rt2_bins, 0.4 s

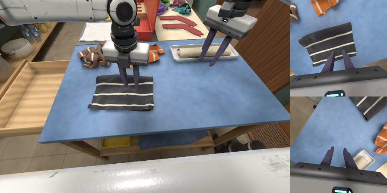R 512 -292 936, 0 0 -100, 84 54 0, 40. L 448 21 889, -1 1 -100, -23 -97 0, 31. Base. Head -5 56. Camera 141 -6 1251, 56 -5 -83, -9 -100 0

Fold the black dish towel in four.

0 130 123 128 128 129 123 176 132 97 111 128 128 149 193 128 128 128 128 128
